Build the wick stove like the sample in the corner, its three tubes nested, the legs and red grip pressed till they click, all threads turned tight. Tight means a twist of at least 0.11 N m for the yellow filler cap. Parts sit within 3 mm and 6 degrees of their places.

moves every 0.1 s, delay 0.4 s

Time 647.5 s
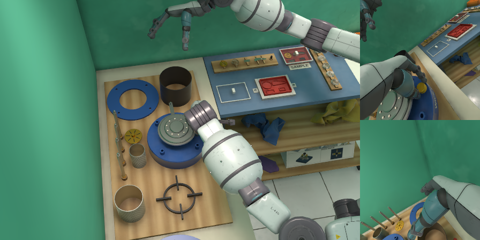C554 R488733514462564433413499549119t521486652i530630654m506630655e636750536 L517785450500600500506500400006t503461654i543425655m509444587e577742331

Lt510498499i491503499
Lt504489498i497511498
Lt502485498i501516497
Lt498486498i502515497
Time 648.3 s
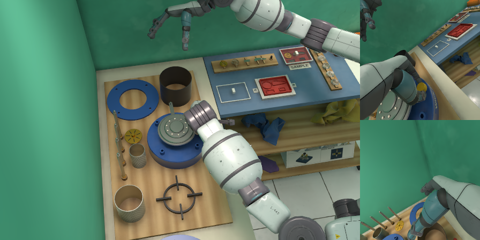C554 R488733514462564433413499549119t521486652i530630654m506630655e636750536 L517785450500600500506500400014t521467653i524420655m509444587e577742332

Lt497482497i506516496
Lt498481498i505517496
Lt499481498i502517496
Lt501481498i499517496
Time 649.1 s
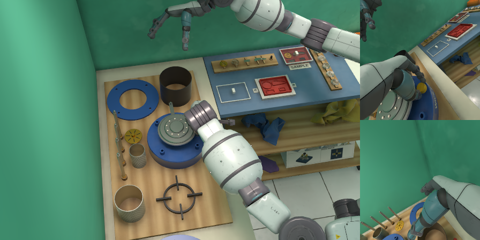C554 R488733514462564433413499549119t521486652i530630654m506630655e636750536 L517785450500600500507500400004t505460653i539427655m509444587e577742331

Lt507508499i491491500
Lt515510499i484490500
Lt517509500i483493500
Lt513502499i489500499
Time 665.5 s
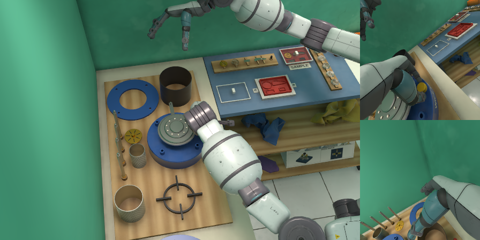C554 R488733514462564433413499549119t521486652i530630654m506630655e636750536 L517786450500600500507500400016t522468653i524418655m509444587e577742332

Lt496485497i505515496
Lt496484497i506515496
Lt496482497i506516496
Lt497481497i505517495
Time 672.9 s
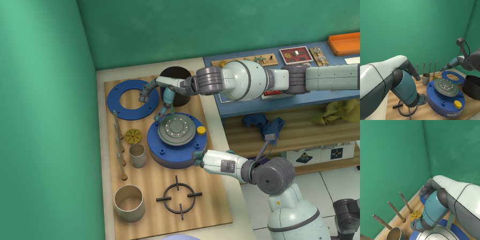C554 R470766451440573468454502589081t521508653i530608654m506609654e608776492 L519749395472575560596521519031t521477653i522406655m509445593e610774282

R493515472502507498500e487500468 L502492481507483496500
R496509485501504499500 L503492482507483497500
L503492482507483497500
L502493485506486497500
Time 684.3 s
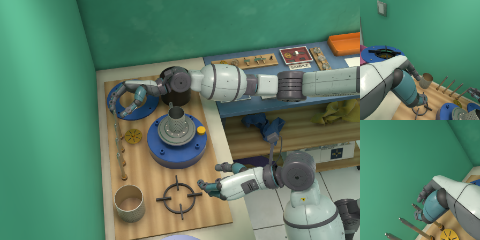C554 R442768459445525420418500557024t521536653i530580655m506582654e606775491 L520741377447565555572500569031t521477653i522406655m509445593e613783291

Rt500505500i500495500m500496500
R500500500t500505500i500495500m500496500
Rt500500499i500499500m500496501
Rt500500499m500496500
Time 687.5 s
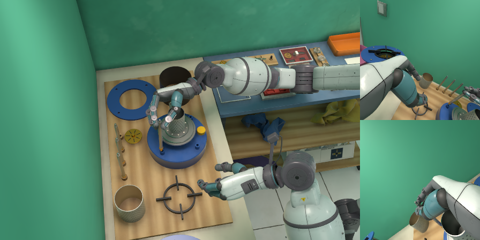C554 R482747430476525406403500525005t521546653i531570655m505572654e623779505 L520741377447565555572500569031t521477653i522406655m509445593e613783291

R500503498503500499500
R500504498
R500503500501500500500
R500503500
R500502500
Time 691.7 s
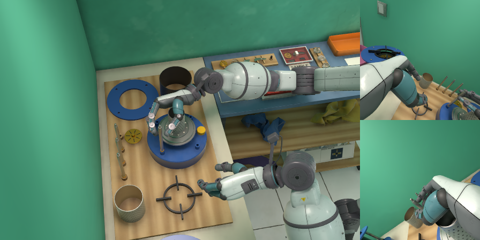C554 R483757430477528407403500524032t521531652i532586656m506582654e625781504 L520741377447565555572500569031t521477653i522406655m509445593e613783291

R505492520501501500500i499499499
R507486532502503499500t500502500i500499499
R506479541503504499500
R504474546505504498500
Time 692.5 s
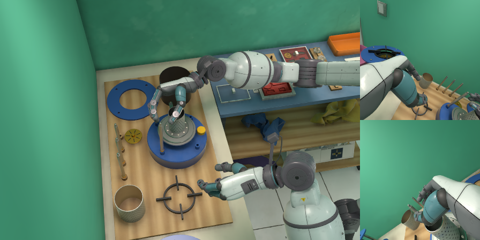C554 R485750445474532409404501527031t521532653i530583655m506583654e629774515 L520741377447565555572500569031t521477653i522406655m509445593e613783291

R502492554507505497500
R502495555507505497500
R502496555508505497500
R502493554508505497500e510475520
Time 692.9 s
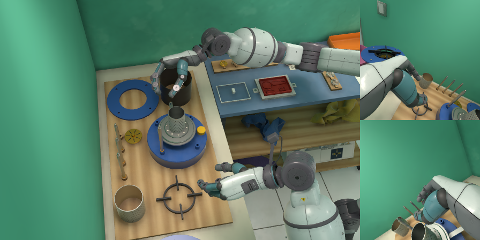C554 R486739469469544416407502535029t522533654i530583655m506583654e632763526 L520741377447565555572500569031t521477653i522406655m509445593e613783291

R501490553508505497500
R501487553508505497500
R501487547507505497500
R501490534505504498500
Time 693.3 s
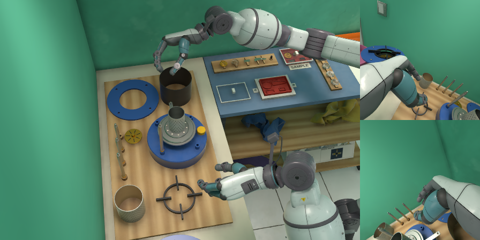C554 R487737492465554424409501542029t522533654i530583655m506583654e636753535 L520741377447565555572500569031t521477653i522406655m509445593e613783291

R501494520504502499500
R500498509
hold
hold
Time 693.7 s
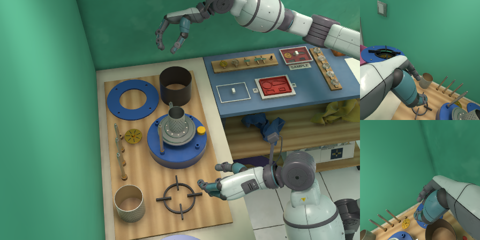C554 R488733511463562431412501548029t522533654i530583655m506583654e638745540 L520741377447565555572500569031t521477653i522406655m509445593e613783291

hold
hold
hold
hold
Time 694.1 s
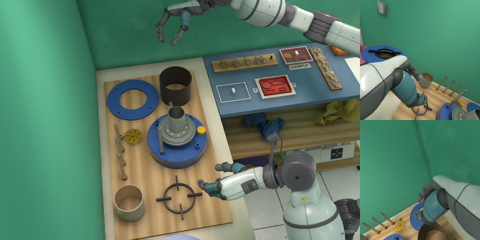C554 R488732514463564433413500549029t522533654i530583655m506583654e638744540 L520741377447565555572500569031t521477653i522406655m509445593e613783291

hold
R500501492502498500500t500499500i500501500m500501500
R499501482505496501500t500497500i500504500m500503500
R498502469509493502500
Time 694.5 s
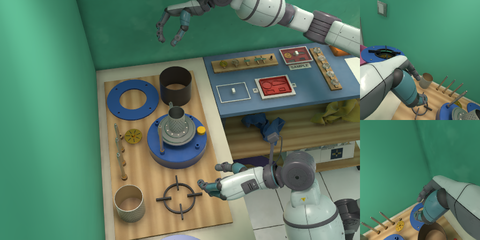C554 R488732514462564433413500549029t522533654i530583655m506583654e638744540 L520741377447565555572500569031t521477653i522406655m509445593e613783291

R497502459512490503500
R497502453513488503500
R497503452513487502500
R497502452514487502500
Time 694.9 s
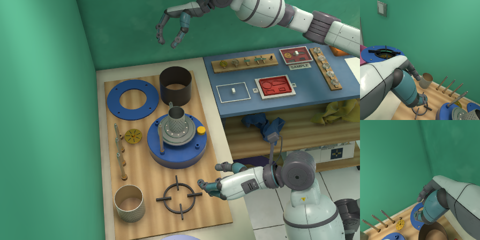C554 R488733509464567435411497545033t521531654i530585655m506585654e636744539 L520741377447565555572500569031t521477653i522406655m509445593e613783291

R497503451514488503500
R497502451513488503500
R498503452513487503500e478499486
R497502452514487503500e477497485
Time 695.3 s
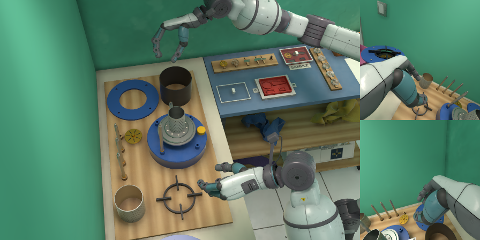C554 R487735488474579445404485524036t521530654i530586655m506586654e628745534 L520741377447565555572500569031t521477653i522406655m509445593e613783291

R498504452514488503500
R498504451513488503500
R498504451513488503500
R498503451514487503500
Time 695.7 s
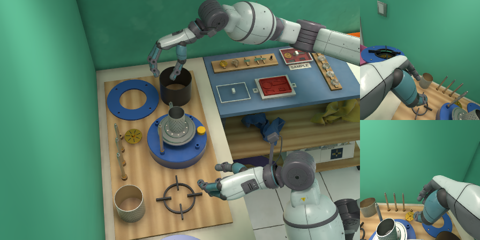C554 R486736470478587456402479506036t521530654i530586655m506586654e618745528 L520741377447565555572500569031t521477653i522406655m509445593e613783291

R498503451514487502500
R498503452513488502500
R498503455512489503500
R499503464510491502500
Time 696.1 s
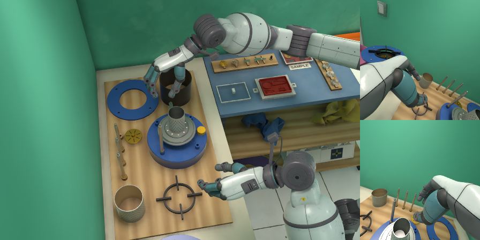C554 R485739447481595474405476480036t521530654i530587655m506586654e608745519 L520741377447565555572500569031t521477653i522406655m509445593e613783291

R500502476507494501500
R500500489503497501500
hold
R500500500
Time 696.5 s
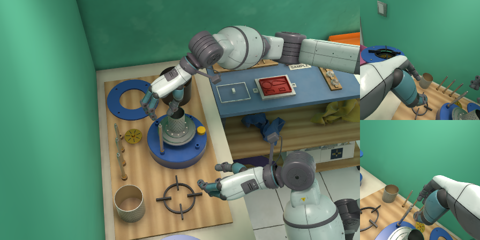C554 R484740431482597487410478463036t521530654i530587655m506586654e597744509 L520741377447565555572500569031t521477653i522406655m509445593e613783291

hold
hold
hold
hold
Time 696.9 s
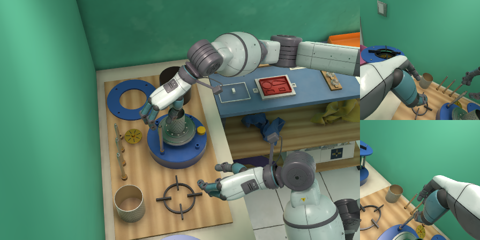C554 R484740427481598490412479458036t521530654i530587655m506586654e596743508 L520741377447565555572500569031t521477653i522406655m509445593e613783291

hold
R500509501e503501503
R500518500
R500527500
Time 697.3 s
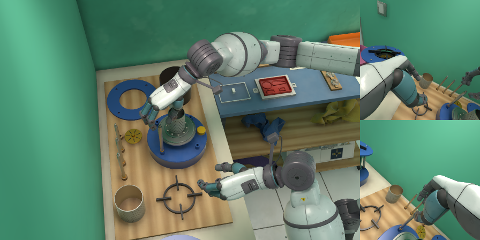C554 R483740426481598490412479458036t521530654i530587655m506586654e596743508 L520741377447565555572500569031t521477653i522406655m509445593e613783291

R500532500
R500535501
R500534501
R500534500
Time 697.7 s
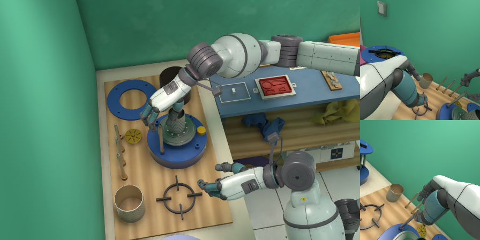C554 R483747426481598490412479458036t521530654i530587655m506586654e598746508 L520741377447565555572500569031t521477653i522406655m509445593e613783291

R500532500
R500526500
R500518500
R500513500
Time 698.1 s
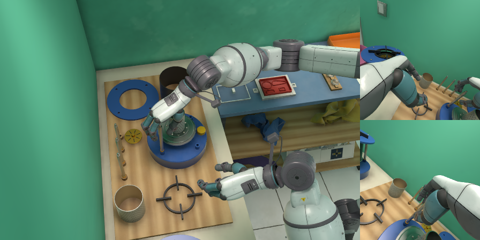C554 R483761427481598490411479459036t521530654i530587655m506586654e602752509 L520741377447565555572500569031t521477653i522406655m509445593e613783291

R500511500
R500510500
R500512500
R499509500
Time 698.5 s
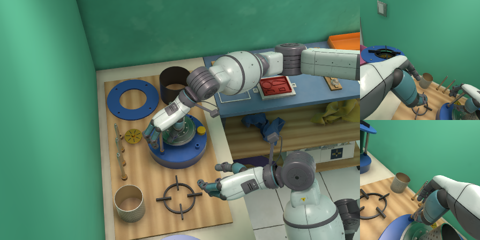C554 R483770427481598490412479459036t521530654i530587655m506586654e604756509 L520741377447565555572500569031t521477653i522406655m509445593e613783291

hold
hold
R500508500i499499500
R500510500e500499501
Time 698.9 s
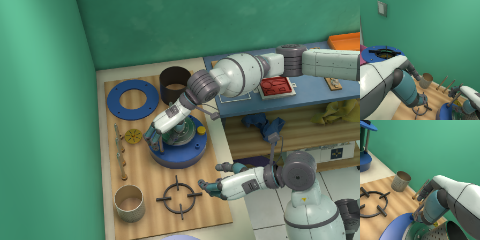C554 R483772427480598490412478459036t521530654i530587655m506586654e605757509 L520741377447565555572500569031t521477653i522406655m509445593e613783291

R499510500
hold
hold
hold
R500510501
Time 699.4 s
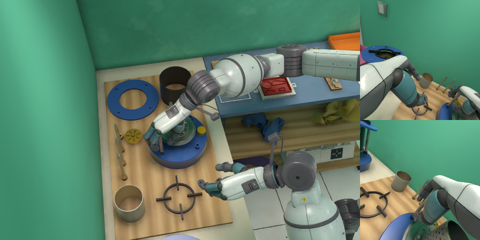C554 R484772427480598490412478459035t521530654i529586655m506586654e605756509 L521741377447565555572500569031t521477653i522406655m509445593e613783291

R500512501
R499512500i501500500
hold
hold
Ri500501500
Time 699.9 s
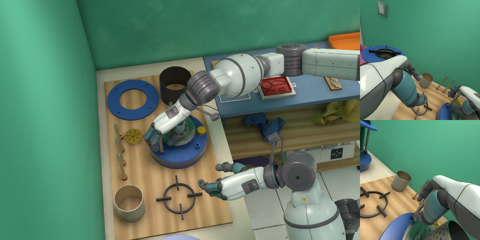C554 R484773427480598490412478459035t521530654i529586655m506586654e605757509 L521741377447565555572500569031t521477653i522406655m509445593e613783291

hold
R499511501m500501500
R500513501
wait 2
Ri499499500
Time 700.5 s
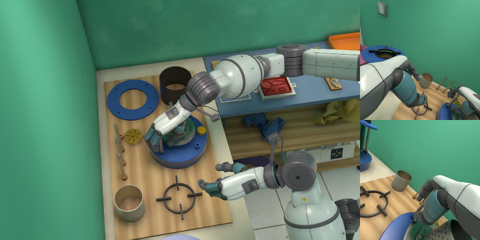C554 R483773426480597490412477459036t521530654i530587655m506586654e605757509 L521741377447565555572500569031t521477653i522406655m509445593e613783291

hold
R499513501
R499515501m499499500
R499517500
R499518500
hold
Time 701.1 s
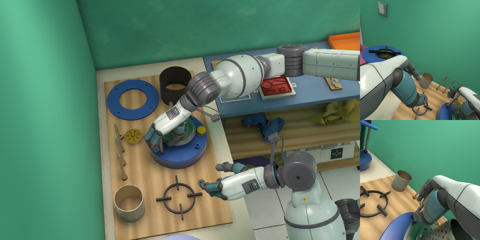C554 R484774427479597490412477459036t521530654i529586655m506587655e605757509 L521741377447564555572500569031t521477653i522406655m509445593e613783291

Rt498497500i500500499
Rm501500500
R499516497t498496500
R499511498i501501500
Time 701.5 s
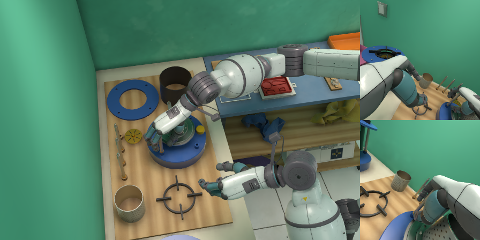C554 R484774427479597488412476459033t522532653i529586655m505586654e606757510 L521741377447565555572500569031t521477653i522406655m509445593e613783291

R499503498t499496500
R499488498
R499472497i500501501
R499457497
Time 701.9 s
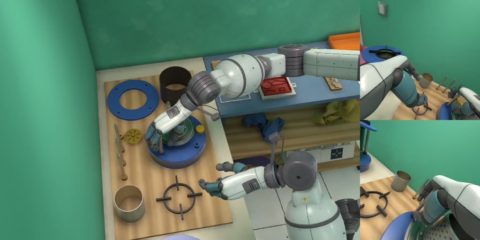C554 R484774427479597488412476459035t521531653i530586654m506586654e606758510 L521741377447565555572500569031t521477653i522406655m509445593e613783291

R501454498t500500501i500500501
R501459500t500501500i500499500
R499461502
R497466504501499499500t500501500e489481500
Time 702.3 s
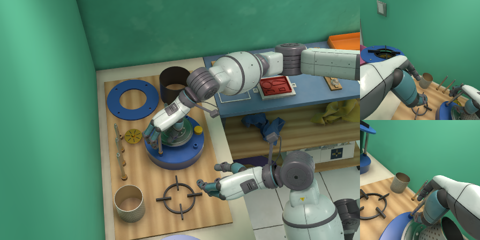C554 R483764427481597489412478459038t521528653i530587655m506586654e603753509 L520741377447565555572500569031t521477653i522406655m509445593e613782291

R496472506e491482501
R495483508500499499500
R495493509
hold
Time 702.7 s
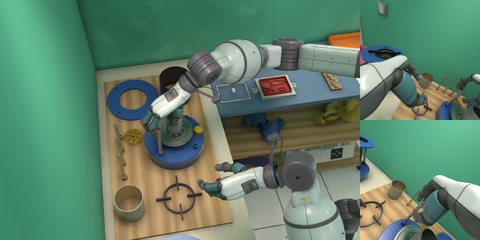C554 R483747427481598490412479458037t521529653i530586655m506586654e598746509 L520741377447565555572500569031t521477653i522406655m509445593e613783291

R498501503
hold
hold
hold
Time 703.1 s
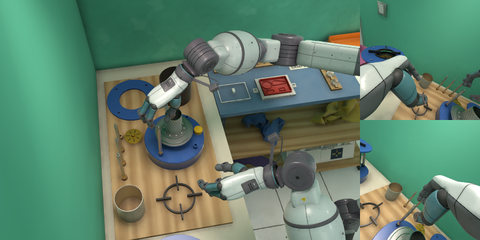C554 R481743430482598490412480457036t521529653i530586655m506586654e596743509 L520741377447565555572500569031t521477653i522406655m509445593e613783291

Rt500496501i499506502m500496497
Rt500483502i497521503m501480483
Rt500468501i494532501m502471463
Rt501463498i493534496m502474452
Rt500473496i494523495m502490462
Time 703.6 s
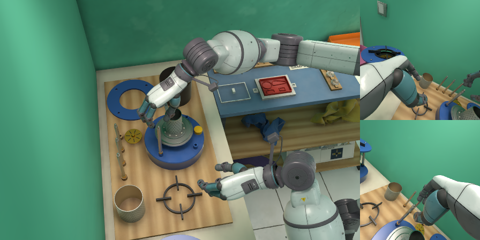C554 R481743430482598490412480457037t521529654i530587655m506585654e596743509 L520741377447565555572500569031t521477653i522406655m509445593e613783291

Rt500486497m501499477
Rm500499489
Rm500499494
R500501501t500501501i500498501m500499497
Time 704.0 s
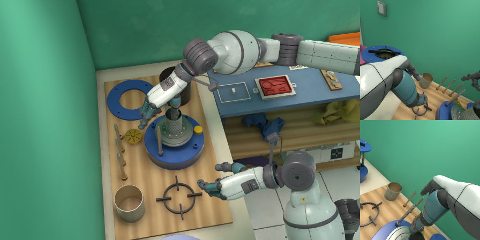C554 R481743430482598490412480457080t521490653i522625654m508555601e596743509 L520741377447565555572500569031t521477653i522406655m509445593e613783291

R497502508500500499500t500504501i500494502
R492503517500499498500t500508501i500491501
R485504531500498497500t501511501i500490501
R480506541500497497500t501512501i500490500
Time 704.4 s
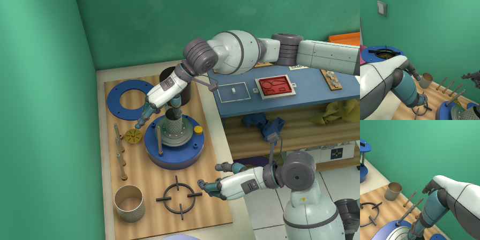C554 R481743431482598490412480457084t521487652i521628653m508555593e597743509 L520741377447565555572500569031t521477653i522406655m509445593e613783291

R475506545499497497500i500490500
R471505543499498497500t500504499i500490500
R466503539500498496500t500502498i500489497
R462502535501497496500t499505499i500489491
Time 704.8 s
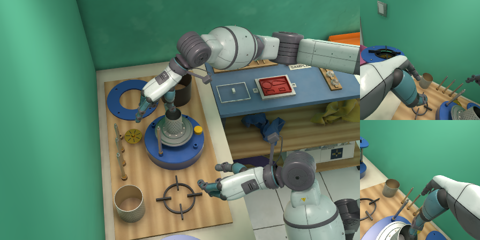C554 R475745445487599490413483454064t522500656i522615655m508555593e597741511 L520741377447565555572500569031t521477653i522406655m509445593e613783291

R462504531501497497500t500508500i502490486
R465509526501498497500t500509499i503491484
R476522514501498497500t501510493i503491489
R486535501501498497500t502511486i502491495
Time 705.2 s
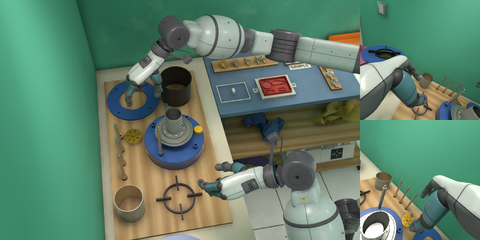C554 R460746461493599488414488450051t522505653i522599649m508555593e590735505 L520741377447565555572500569031t521477653i522406655m509445593e613783291

R494547492501498497500t502511481i500497498
R498550488501498497500t501509486i500497500e498514488
R500552486500497497500t500509493i500497500e499515488
R500551486500497497500t499501501i500498499
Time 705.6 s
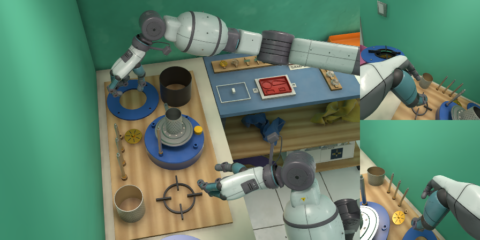C554 R452755466498599487415492448034t523517647i525589636m508555593e582730495 L520741377447565555572500569031t521477653i522406655m509445593e613783291

R500551485500498497500t500506500i501492497m500500497
R499548486500498497500t500498499i500499500m500500499
R500537489500498498500t501501498
R500525493501499498500t500503499m500500502
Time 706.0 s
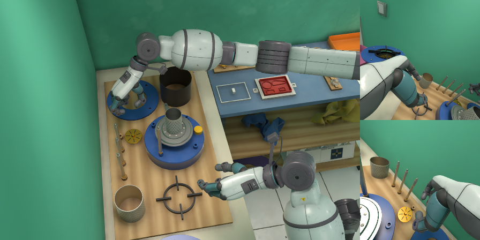C554 R452779460505599487417497444022t523527635i525585635m509555593e580736488 L520741377447565555572500569031t521477653i522406655m509445593e613783291

R500512497t501507498i501495498m500500499
R500503499500500500500t500501500i500501500m500500501
Rt500501500i500501500
Rt500499501m500500501
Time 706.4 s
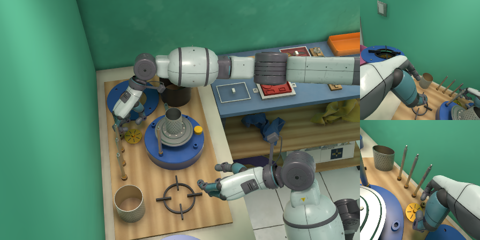C554 R451794456508599488418500442019t524530633i525584635m509555593e578740481 L520741377447565555572500569031t521477653i522406655m509445593e613783291

R500502500t500501500i500499500
R500507500t500504500i500496501
R500512500t500505500
R499516500i501495500
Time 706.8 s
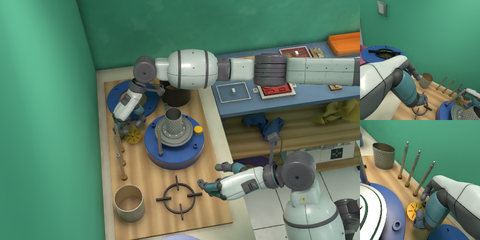C554 R451794456508599488418499442017t524532633i526584635m509554593e578740480 L520741377447565555572500569031t521477653i522406655m509445593e613783291

R499518500t500503500i501495500
R500516500i501495500
R500514500t500502500i500495500
R500509500t500502500i500495500
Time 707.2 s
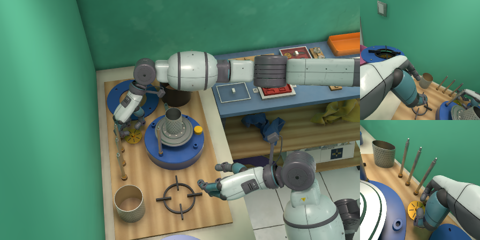C554 R451799456508599487418500442010t524536633i526579635m509554593e578741479 L520741377447565555572500569031t521477653i522406655m509445593e613783291

R500506500t500503500i501495500
Rt500504500i501495500
Rt500504500i500499500
Rt500501499i500498499
